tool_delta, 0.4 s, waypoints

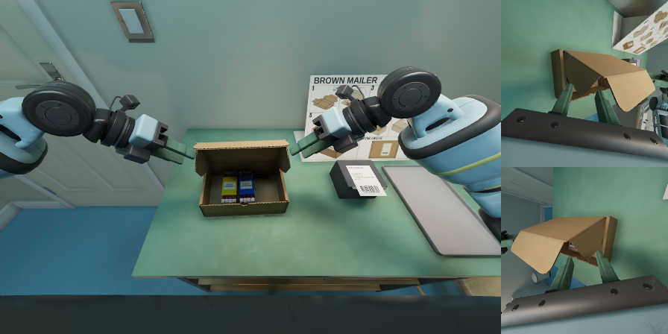R 125 297 301, -62 78 12, 76 55 34, 42. L -162 302 289, 62 76 22, 79 -58 -20, 41. Base. Head 0 50. Camera 502, 0 76 65, 100 0 0

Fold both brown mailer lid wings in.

R500500536500501500500 L498498535500500500500 B500500500
